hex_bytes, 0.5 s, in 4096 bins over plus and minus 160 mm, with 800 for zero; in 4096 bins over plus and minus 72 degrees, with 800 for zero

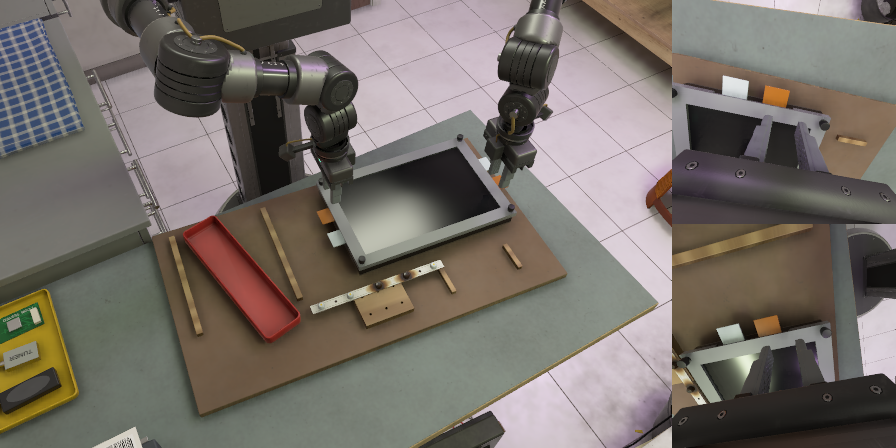R -18 955 781, 0 100 1, -38 -1 93, 30. L 331 954 819, 0 100 0, 37 0 -93, 30. Base. Camera 1053, -1 81 59, 100 1 0

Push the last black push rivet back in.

807210803800800800B957EF215807800800800B90800800800
